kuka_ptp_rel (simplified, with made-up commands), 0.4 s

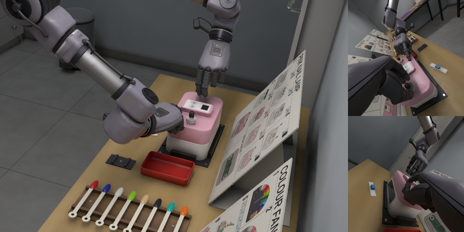R joints 14 -5 42 78 -56 -116, 415 -3 72, 19 46 -87, 33 80 50, 0, tips 32 78 95, 27 113 120, 5 41 64, -11 37 59, -27 36 54. L joints 20 -1 60 37 -81 -96, 462 162 132, 0 0 -100, 0 100 0, 26, tips 15 -26 124, 22 -67 125, 5 -67 125, -11 -40 66, -27 -38 60. Torso joints 700. Base. Camera 667 -989 759, -20 82 -53, 95 30 10

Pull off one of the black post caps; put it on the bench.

R: PTP_REL {A1 -0.04, A2 0.01, A3 0.07, A4 -0.02, A5 -0.01, A6 0.04}
R: SET_index({index_x 0.0, index_y -3.4, index_z 1.2})
L: GRIP(15.8)
L: SET_thumb({thumb_x 0.0, thumb_y -6.3, thumb_z -0.1})
L: SET_index({index_x 0.1, index_y 4.5, index_z -0.7})
L: SET_middle({middle_x 0.0, middle_y 5.3, middle_z 0.0})
